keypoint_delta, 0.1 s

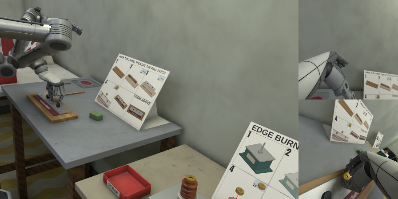R -436 515 1325, 0 100 0, 97 -1 -25, 20, tips 15 31 134, 26 67 136, 6 67 135, -11 47 60. L -421 211 1568, 72 55 -42, -63 26 -73, 104, tips 9 10 133, 25 -112 135, 7 -113 135, -11 -113 131. Camera 558, 3 34 94, 100 -9 0

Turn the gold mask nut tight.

R501499500495501493506501508t500499500i500501500m500501500r500499500 L500500500501500500501500500
